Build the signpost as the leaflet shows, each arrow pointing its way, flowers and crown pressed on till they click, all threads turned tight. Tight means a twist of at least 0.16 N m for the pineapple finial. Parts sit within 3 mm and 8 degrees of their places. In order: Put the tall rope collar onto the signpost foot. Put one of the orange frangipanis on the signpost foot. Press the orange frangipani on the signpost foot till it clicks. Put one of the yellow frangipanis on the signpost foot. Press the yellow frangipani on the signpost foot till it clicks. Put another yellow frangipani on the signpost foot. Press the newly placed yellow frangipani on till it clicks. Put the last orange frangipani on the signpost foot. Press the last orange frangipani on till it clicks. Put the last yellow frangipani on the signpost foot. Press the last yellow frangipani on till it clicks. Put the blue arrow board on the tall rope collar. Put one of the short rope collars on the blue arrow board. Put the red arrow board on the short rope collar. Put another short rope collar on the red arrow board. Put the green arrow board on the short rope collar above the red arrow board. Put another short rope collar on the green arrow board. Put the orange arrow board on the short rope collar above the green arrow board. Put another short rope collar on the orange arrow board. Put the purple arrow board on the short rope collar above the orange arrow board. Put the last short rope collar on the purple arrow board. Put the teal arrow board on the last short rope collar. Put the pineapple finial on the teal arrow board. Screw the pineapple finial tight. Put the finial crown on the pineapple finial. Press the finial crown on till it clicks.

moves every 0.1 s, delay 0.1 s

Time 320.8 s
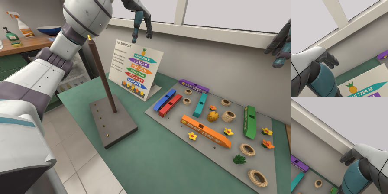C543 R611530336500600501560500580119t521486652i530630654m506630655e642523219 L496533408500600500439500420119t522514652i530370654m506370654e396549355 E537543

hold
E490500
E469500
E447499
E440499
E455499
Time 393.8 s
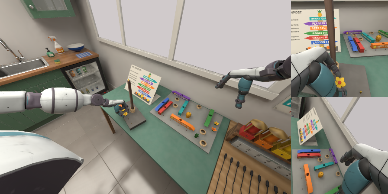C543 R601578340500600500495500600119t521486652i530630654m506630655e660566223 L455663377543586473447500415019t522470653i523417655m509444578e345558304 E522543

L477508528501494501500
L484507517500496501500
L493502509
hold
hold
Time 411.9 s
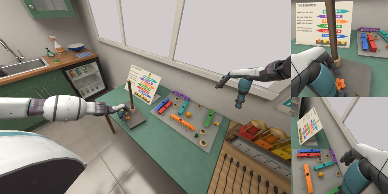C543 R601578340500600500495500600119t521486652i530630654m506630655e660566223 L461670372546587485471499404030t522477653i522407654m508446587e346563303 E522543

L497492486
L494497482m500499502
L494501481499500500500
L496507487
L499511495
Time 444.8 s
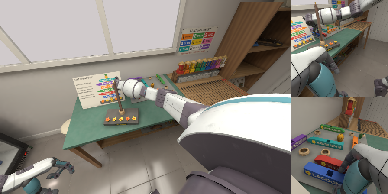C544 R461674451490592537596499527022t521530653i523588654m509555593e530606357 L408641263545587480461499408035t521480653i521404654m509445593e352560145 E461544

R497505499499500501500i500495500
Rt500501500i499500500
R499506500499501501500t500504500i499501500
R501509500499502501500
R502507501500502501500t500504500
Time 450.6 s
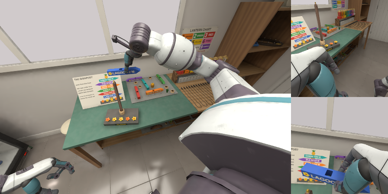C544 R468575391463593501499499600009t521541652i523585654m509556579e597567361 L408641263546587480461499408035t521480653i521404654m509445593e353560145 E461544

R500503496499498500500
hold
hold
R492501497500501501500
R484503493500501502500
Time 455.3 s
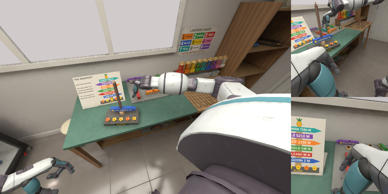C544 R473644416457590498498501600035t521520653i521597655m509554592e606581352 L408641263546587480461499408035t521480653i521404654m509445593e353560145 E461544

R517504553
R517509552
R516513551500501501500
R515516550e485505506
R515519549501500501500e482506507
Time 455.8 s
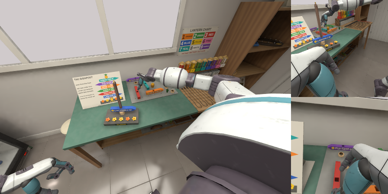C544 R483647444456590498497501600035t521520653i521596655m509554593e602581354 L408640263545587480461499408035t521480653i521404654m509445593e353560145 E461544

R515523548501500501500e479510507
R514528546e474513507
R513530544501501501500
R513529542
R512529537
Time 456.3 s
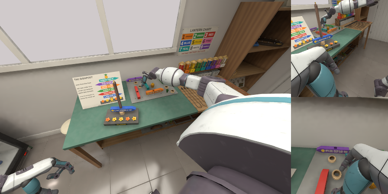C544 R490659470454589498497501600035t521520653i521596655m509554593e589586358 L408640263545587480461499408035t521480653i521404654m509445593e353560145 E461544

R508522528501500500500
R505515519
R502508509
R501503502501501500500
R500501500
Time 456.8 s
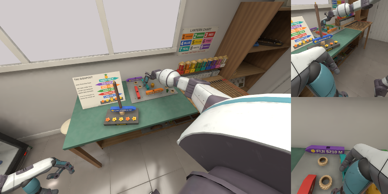C544 R495669484453588498497501600035t521520653i521596655m509554593e575592361 L408641263545587480461499408035t521480653i521404654m509445593e353560145 E461544

hold
R498502499
R492503499
R484505499
R476510499
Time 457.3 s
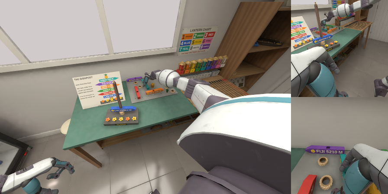C544 R493670484453588499498500600035t521520653i521596655m509554593e574592361 L408641263545587480461499408035t521480653i521404654m509445593e353560145 E461544

R473515499
R480518499
R489517500
R496510500
hold
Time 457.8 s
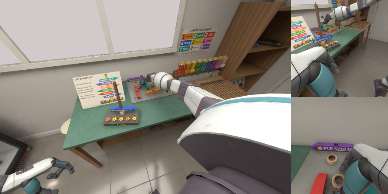C544 R483677483453588498497500600035t521520653i521596655m509554593e563597361 L408641263546587480461499408035t521480653i521404654m509445593e353560145 E461544

hold
hold
hold
hold
R500501500t500503500i500496500
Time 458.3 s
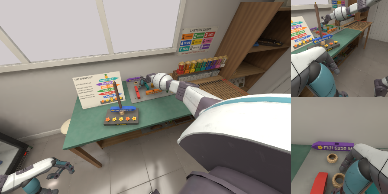C544 R483678483453588499498500600035t521520653i521596655m509554593e562597361 L408641263545587480461499408035t521480653i521404654m509445593e353560145 E461544

R500501499t500505500i500495500
R500502499i500495500
R501502499t500504500i501494500
Rt500504500i501494500
R500500500t500504500i501494500
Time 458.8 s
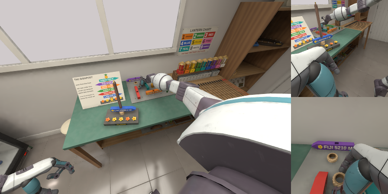C544 R483679483453588499498500600026t521525653i522589655m509554593e562598361 L408641263545587480461499408035t521480653i521404654m509445593e353560145 E461544

Rt500501500i500498500
Rt500506499i500494499m500500499
R500499500t501511498i501489498m500499496
R500492500t501514497i502486497
R500483499m500500496e512490503
R499471495500499500500t501515497i502484496m500500496e521484504
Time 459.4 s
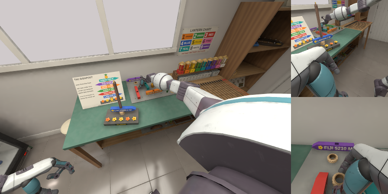C544 R483677483453588499498500600022t521528653i522587655m509553589e563597361 L408641263546587480461499408035t521480653i521404654m509445593e353560145 E461544

R498462489500498500500m500500496
R496461478500497500500i502485497m500500496
R493462469500496500500m500500496
R491464464499495500500
R489465463499494500500m500500496
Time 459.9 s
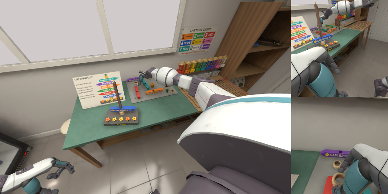C544 R480657472453588498493499600022t521527653i522586655m509554583e579589361 L408641263546587480461499408035t521480653i521404654m509445593e353560145 E461544

R489466462499494500500
R490466462499494500500e525482497
R490465463499494501500m500502499e522481497
R490465463498494501500
R490465462498494500500
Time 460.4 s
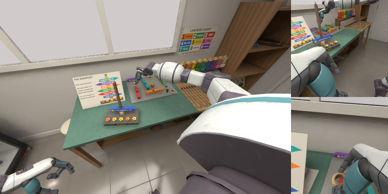C544 R474636450453588493483499598023t521527653i522586655m509555579e596578358 L408641263546587480461499408035t521480653i521404654m509445593e353560145 E461544

R490466462499494500500
R490465463499494500500
R490465463499494500500
R490465463499494500500
R490464463499494500500
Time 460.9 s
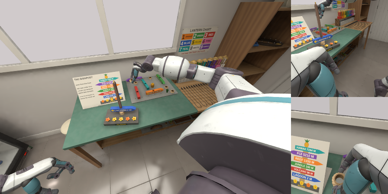C544 R469619431455588489474499597023t521527653i522586655m509556579e603572357 L408641263546587480461499408035t521480653i521404654m509445593e353560145 E461544

R489464463499494500500e506486500
R489465463499494500500e505486501
R489465463499494500500
R490465463499494500500
R490464463499494500500
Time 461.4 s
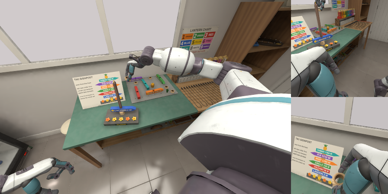C544 R464600410456588484465499594023t521527653i522586655m509556579e607565356 L408641263546587480461499408035t521480653i521404654m509445593e353560145 E461544

R490466463499494500500
R490467465499495500500
R491469469499495500500
R492477477499496500500
R495485484499497500500
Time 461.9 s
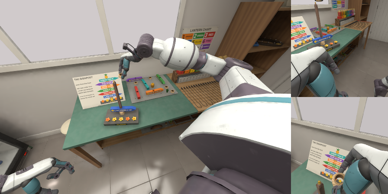C544 R459582392457588480456499590023t521527653i522586655m509556579e606562358 L408641263546587480461499408035t521480653i521404654m509445593e353560145 E461544

R498493493
R500497498
R500500500
hold
R498501499
R492502496500500499500
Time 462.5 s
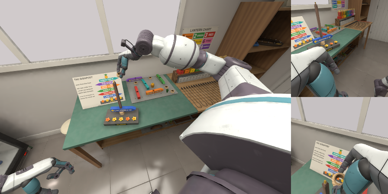C544 R458579389458588479455500589023t521527653i522586655m509556579e604562359 L408640263545587480461499408035t521480653i521404654m509445593e353560145 E461544

R485504492
R477506489501500499500e478507510
R474508487502500498500
R481512490
R491517495
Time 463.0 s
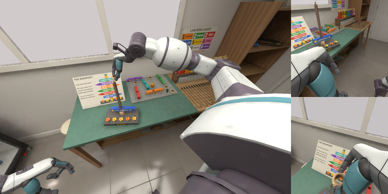C544 R449582384460589480455500589023t521527653i522586655m509556579e595565362 L408640263545587480461499408035t521480653i521404654m509445593e353560145 E461544

R498519498
R500520499
R500526500
R500534500
R500543500
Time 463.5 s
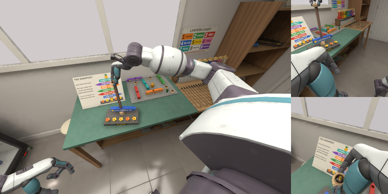C544 R446593383460590480455500589023t521527653i522586655m509556579e594570362 L408640263545587480461499408035t521480653i521404654m509445593e353560145 E461544

R500550500e505513494
R500554500e504514494
R500554500e503517493
R501555499e501519493
R501555499e500519493
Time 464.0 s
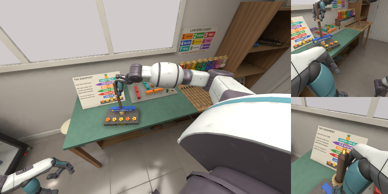C544 R446620383460589480455500589023t521527653i522586655m509556579e596578359 L408640263545587480461499408035t521480653i521404654m509445593e353560145 E461544

R500554500
R500547500
R501540499
R500528499
R500518500
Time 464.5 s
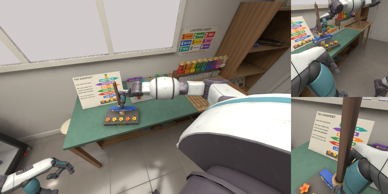C544 R447647383460589480455500589023t521527653i522586655m509556579e596588355 L408640263545587480461499408035t521480653i521404654m509445593e353560144 E461544

R500513500
R500507500
hold
hold
R500500500t501508499i501492499
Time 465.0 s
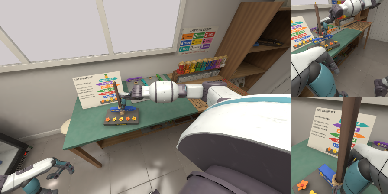C544 R447653383460589480455500589023t521527653i522587655m509556579e595591354 L408640263545587480461499408035t521480653i521404654m509445593e353560145 E461544

R500499500t500499500i500499500
R500498500i500501500
R501497501t500499500
R506493503i500501500
R513489507t500499500
R520484511t500495500i499505500m500500501
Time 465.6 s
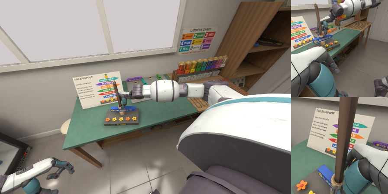C544 R449650384460590480455499589027t521525653i522589655m509556579e598588354 L408640263546587480461499408035t521480653i521404654m509445593e353560145 E461544

R526479513t500493500i499508499m500499506e522473499
R527473513500501500500t500495500m500500507e522469499
R524468512500502500500t500498500i500503500m500500507
R516461508499506499500m499500507
R508451504499510499500m499499506
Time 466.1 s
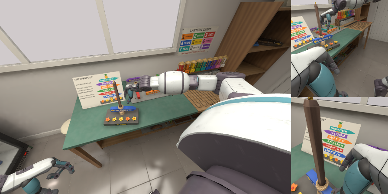C544 R461637391459590482458499591036t521520653i521596655m509555587e607576353 L408641263546587480461499408035t521480653i521404654m509445593e353560145 E461544

R503446501500512499500
R500444500501512499500m500500502
R499444499500513499500t500501500
R499443499500513499500m500500501e488490510
R500444501500513499500e485490512
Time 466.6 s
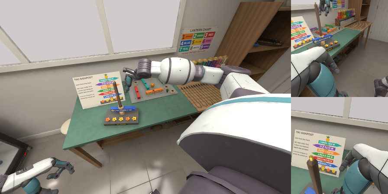C544 R463604391457590492482500598035t521520653i522596655m508554592e607568356 L408641263546587480461499408035t521480653i521404654m509445593e353560145 E461544

R500444504500514499500e481492513
R502447511500516498500e476493515
R505448520500517498500
R509460530500517498500
R513468540500517499500
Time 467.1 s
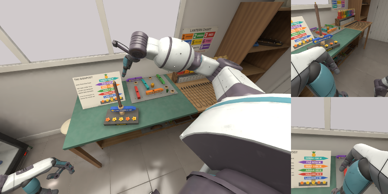C544 R465579398457590503508500600035t521520653i522596655m508554593e598564361 L408641263546587480461499408035t521480653i521404654m509445593e353560145 E461544

R515479547500517499500
R517489551500516499500
R517499552501515499500e490498504
R516507551501515499500e490499504
R515517548501517499500
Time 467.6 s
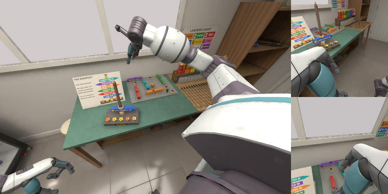C544 R474571424461591515536501593035t521520653i522596655m508554593e592562365 L408641263545587480461499408035t521480653i521404654m509445593e353560145 E461544

R514528544501518499500
R511539535501518499500
R507548525500518499500
R503554514501517499500e485519501
R501556506501515498500e486519500
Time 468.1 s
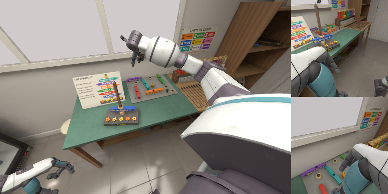C544 R481590443468592525564501577035t521520653i522596655m508554593e585568366 L408641263545587480461499408035t521480653i521404654m509445593e353560145 E461544

R500556501501514498500e485522499
R499557500500513499500e484524498
R499557499500513500500e482525497
R499556499500513499500e481525497
R499556499500513499500e479524496
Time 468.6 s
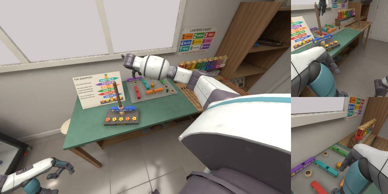C544 R481621444477592532581501558035t521520653i522596655m508554593e577580365 L408640263545587480461499408035t521480653i521404654m509445593e353560145 E461544

R499557499500513499500e478525495
R499554500500513500500e477524495
R499557499500513499500e475526494
R499553499500513499500e475524493
R499548500500512500500e476521493
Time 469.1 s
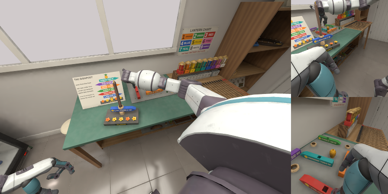C544 R481652444486593535593500536035t521520653i522596655m508554593e565594363 L408640263545587480461499408035t521480653i521404654m509445593e353560145 E461544

R499536500500509500500
R500525499500505499500
R500510499
R500503499500501500500
R500500500
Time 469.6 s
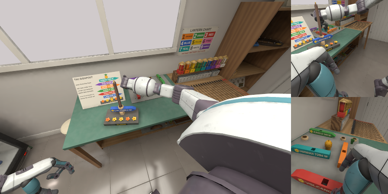C544 R481666444491593536597500525035t521520653i522596655m508554593e556601360 L408640263545587480461499408035t521480653i521404654m509445593e353560145 E461544

hold
R499500501t500502500i500497500
R496501506t500505500i500494500
R492503511
R491510513t500501500i500498500
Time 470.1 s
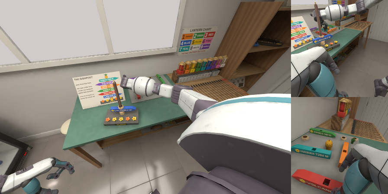C544 R479667447491593536597500525029t521524653i522591655m508554593e553602360 L408640263545587480461499408035t521480653i521404654m509445593e353560145 E461544

R493517512t501504499i501494499m500500499
R495519508t500501500i500499500m500500501
R498515506t500501500i500497500m500500501
R500508503i500501500m500500501
R501503500
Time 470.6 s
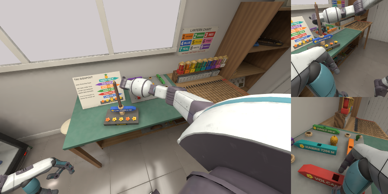C544 R477675451491593536597500525026t521526653i522589655m508554593e546604359 L408640263545587480461499408035t521480653i521404654m509445593e353560145 E461544

Rt500501500i500501500
hold
R500500500500501500500t500502500i500499500
R500501500t500505500i500495500
R500502500
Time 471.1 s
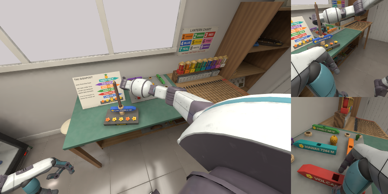C544 R477675451491593536597500524023t522528653i523588655m508554593e546604359 L408640263545587480461499408035t521480653i521404654m509445593e353560145 E461544

R500502499t500504500i500495500
R500502499t500504500i501495500
R500502500t500504500i501495500
R500502500t500504500i500498500
R499502500t500504500i500501500
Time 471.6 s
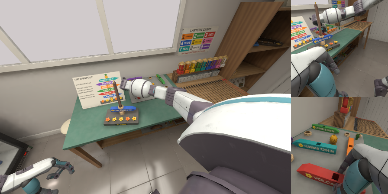C544 R477676451491593536597500524014t522533653i523582655m508554593e546604359 L408640263545587480461499408035t521480653i521404654m509445593e353560145 E461544

R499501500t500504499i500494499m500500499
Rt501514496i503482495m500500497e501497502
Rt502523493i504472491m500499496
Rt502527491i505471490m500500496
R500498500t503528491m500500496
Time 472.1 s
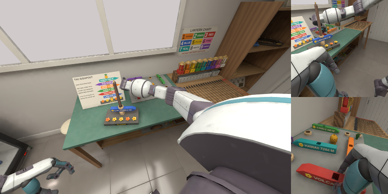C544 R477676451491593536597500524011t522535653i523579655m508554589e546604359 L408640263545587480461499408035t521480653i521404654m509445593e353560144 E461544

R500492500i505472490m500500496
R500483500m500500496
R501470500500499500500m500500496
R500459500500496500500
R500451500500493500500m500500496e521479509
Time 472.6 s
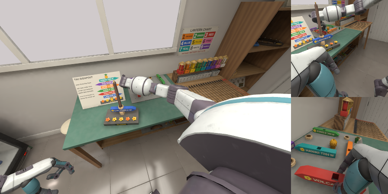C544 R477667450491593536597500525011t521535653i525579655m508554584e548602360 L408640263546587480461499408035t521480653i521404654m509445593e353560144 E461544

R501449500500490500500e524476510
R501448501499488500500e526477508
R501448501499487500500t504529490m500501498e525478507
R501447501500487500500e524477507
R501447501500487500500e522476506
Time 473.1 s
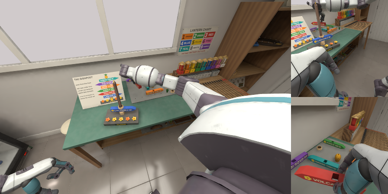C544 R477635451483593534588499547011t521536653i525579655m508555579e563588366 L408640263546587480461499408035t521480653i521404654m509445593e353560145 E461544

R501449500499487501500e520477505
R500447500499487501500e519477504
R500448500499487500500e517478504
R500448499500487500500t505528490m500501499e517478503
R499448495500486500500e518478502
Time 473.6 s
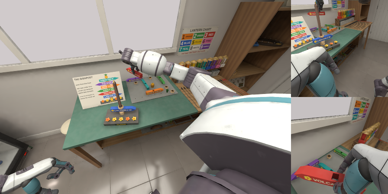C544 R477610451476593528576500565011t521536653i525579655m508555579e571578368 L408641263546587480461499408035t521480653i521404654m509445593e353560145 E461544

R499448490500485501500e518479501
R497452484499483501500e519482499
R495455478499482500500e518483498
R493462470500482500500e519485497
R492469464500482501500t506528491
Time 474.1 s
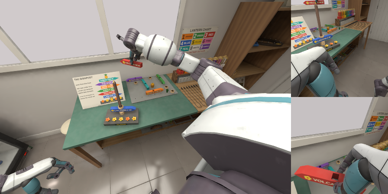C544 R474584442469593520552499585011t521536653i525579655m508556578e580567368 L408641263546587480461499408035t521480653i521404654m509445593e353560145 E461544

R490477458499482501500
R489483454499483500500
R488492451499484500500
R488497451499485501500e514497495
R488501450499486501500e511497496
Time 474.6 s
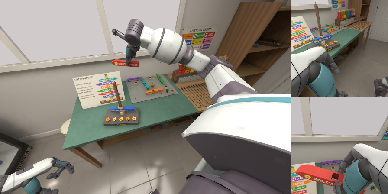C544 R468574414464593509520499598012t522536653i525579655m508556578e591563365 L408641263546587480461499408035t521480653i521404654m509445593e353560145 E461544

R488503450499487500500e508500497
R488506453498488500500e505502498
R489504458498489500500
R492504468499491500500
R494503478499494501500
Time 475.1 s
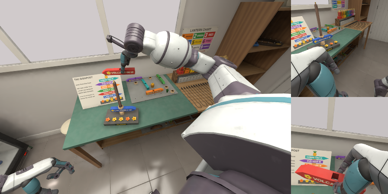C544 R463575392463593501500499600012t522536653i525579655m508556578e593563364 L408641263546587480461499408035t521480653i521404654m509445593e353560145 E461544

R497502489
R499501497499499500500
hold
hold
R493501498
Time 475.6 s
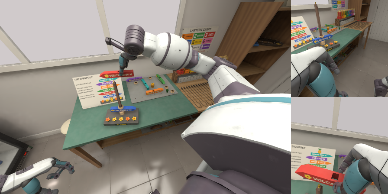C544 R461576387463593499496500600012t522536653i525579655m508556578e593563364 L408641263545587480461499408035t521480653i521404654m509445593e353560145 E461544

R485503494500502500500
R477507491500503500500
R473510489500503500500
R480514492500502500500
R490516496500501500500e492506501
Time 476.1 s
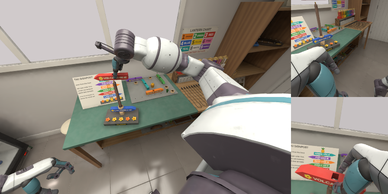C544 R452580383463593500500500600012t522536653i525579655m508556578e582568367 L408641263545587479461499408035t521480653i521404654m509445593e353560145 E461544

R498517498
R501517499
R501523499
R500530500
R499540500
